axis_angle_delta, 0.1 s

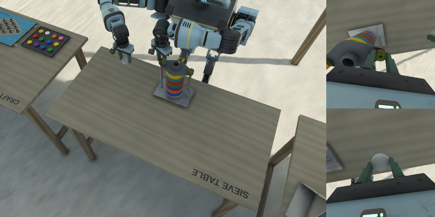R 424 -331 134, 0 -1 -100, 0 -100 1, 48. L 442 -83 257, 0 0 -100, -40 -91 0, 29. Base. Camera 1266 298 1241, -48 -21 -85, -42 91 1

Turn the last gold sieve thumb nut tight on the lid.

right position: 0.0 0.0 0.0; rotation: 0.97 0.24 0.09 0.1; gripper: 3.8
left position: 0.0 -0.1 -0.1; rotation: -0.02 0.00 -1.00 26.0; gripper: 0.0
